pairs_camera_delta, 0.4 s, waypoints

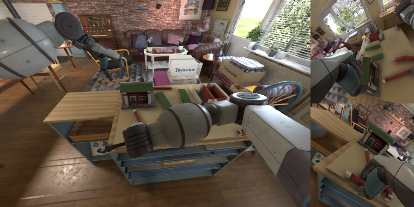R -86 201 562, 0 74 67, -10 -67 74, 29, tips 21 33 153, 30 82 155, 5 83 154. L -215 -148 577, 0 74 67, -81 39 -44, 31, tips 21 -32 153, 30 -83 155, 6 -83 155. Base. Head -6 42. Camera 1415, 0 -74 -67

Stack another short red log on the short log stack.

R: position x=+0 y=-1 z=+1 grip=-15 thumb thumb_x=+0 thumb_y=+8 thumb_z=+0 index index_x=+0 index_y=-9 index_z=+0 middle middle_x=+0 middle_y=-9 middle_z=+0 | L: position x=+0 y=+0 z=+0 grip=+1 thumb thumb_x=+0 thumb_y=+1 thumb_z=+0 index index_x=+0 index_y=+0 index_z=+0 middle middle_x=+0 middle_y=+0 middle_z=+0 | base forward=+0 left=+0 turn_left=+0.0
